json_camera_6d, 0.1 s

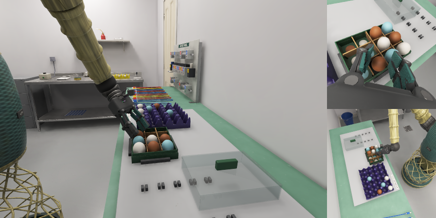R -98 77 667, 60 79 -14, -58 31 -76, 50. Base. Camera 355, 0 -95 -30
{"arm": {"position": [-0.098, 0.077, 0.667], "rotation": [0.549, -0.537, -0.640, -0.579, 0.308, -0.755], "gripper": 0.050}, "base": [0.000, 0.000, 0.000]}

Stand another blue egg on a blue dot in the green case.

{"arm": {"position": [-0.098, 0.054, 0.662], "rotation": [0.554, -0.538, -0.636, -0.572, 0.310, -0.760], "gripper": 0.050}, "base": [0.000, 0.000, 0.000]}
